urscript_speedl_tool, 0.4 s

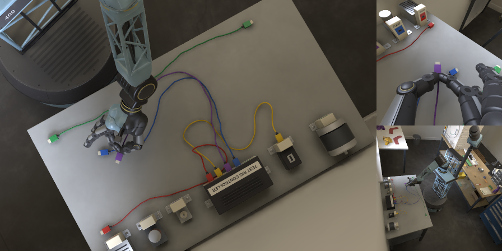R -203 1412 53, -26 77 -59, -93 -3 36, 0, tips 0 -11 176, 30 94 177, 0 7 179, -30 96 176. Base. Camera 1486, 0 100 8, 100 0 0

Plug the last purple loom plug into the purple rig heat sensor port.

speedl(in_tool([0.015, -0.070, 0.011, 0.29, 0.03, -0.33]), a=5)
rq_move(255)
set_thumb([0.000, 0.005, -0.005])
set_index([0.000, 0.000, 0.000])
set_middle([0.000, -0.006, -0.008])
set_ring([0.000, -0.002, 0.000])
set_base([0.000, 0.000, 0.000])
